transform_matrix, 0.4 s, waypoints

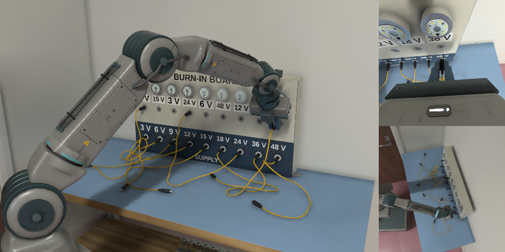R 781 -140 196, 62 15 -77, 23 -97 -1, 11. Base. Camera -253 -696 545, 72 63 -29, 66 -75 -2
matrix: 0.748 0.231 0.623 0.781 0.173 -0.973 0.152 -0.140 0.641 -0.006 -0.768 0.196; gripper: 0.011
base: 0.000 0.000 0.000

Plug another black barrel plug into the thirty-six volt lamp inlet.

matrix: 0.747 0.228 0.624 0.784 0.170 -0.974 0.152 -0.140 0.643 -0.007 -0.766 0.195; gripper: 0.000
